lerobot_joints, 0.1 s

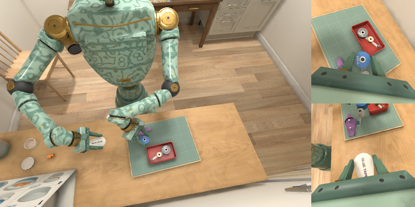R joints 61 46 -72 88 -99 72 -86, 479 -162 932, -3 61 -79, 100 6 1, 54. L joints 61 3 -77 79 84 -151 0, 502 71 938, 35 51 -78, 82 -58 -1, 45. Torso joints 393. Base. Camera 725 76 1727, -47 9 -88, 15 99 2
{"right_j1.pos": 60.7, "right_j2.pos": 46.4, "right_j3.pos": -72.1, "right_j4.pos": 87.9, "right_j5.pos": -98.6, "right_j6.pos": 72.5, "right_j7.pos": -85.6, "right_grip.pos": 49, "left_j1.pos": 60.6, "left_j2.pos": 2.9, "left_j3.pos": -76.9, "left_j4.pos": 78.7, "left_j5.pos": 84.3, "left_j6.pos": -151.4, "left_j7.pos": 0.4, "left_grip.pos": 41, "t1.pos": 393.1, "forward.pos": 0.0, "left.pos": 0.0, "turn_left.pos": 0.0}

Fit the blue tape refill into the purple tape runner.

{"right_j1.pos": 60.8, "right_j2.pos": 46.6, "right_j3.pos": -72.0, "right_j4.pos": 88.2, "right_j5.pos": -98.6, "right_j6.pos": 72.5, "right_j7.pos": -85.4, "right_grip.pos": 40, "left_j1.pos": 66.0, "left_j2.pos": -5.0, "left_j3.pos": -83.9, "left_j4.pos": 67.7, "left_j5.pos": 96.8, "left_j6.pos": -152.5, "left_j7.pos": 15.0, "left_grip.pos": 32, "t1.pos": 391.7, "forward.pos": 0.1, "left.pos": 0.0, "turn_left.pos": 0.0}
